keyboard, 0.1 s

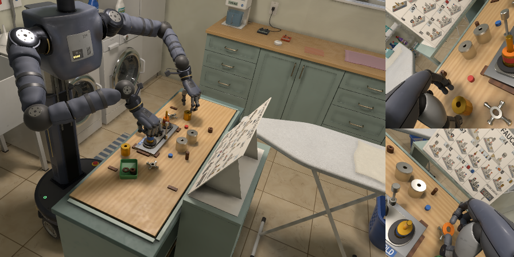R -81 787 1014, -1 100 0, 96 1 -28, 12, tips 17 28 107, 18 64 108, 6 44 66, -10 42 59, -22 41 53. L 82 834 1352, 0 100 0, -66 0 76, 52, tips 15 -13 124, 24 -81 125, 6 -80 126, -10 -40 66, -21 -39 59. Base. Camera 1774, 7 58 81, 99 -12 0

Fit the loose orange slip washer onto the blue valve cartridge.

R> w21 q3 x3
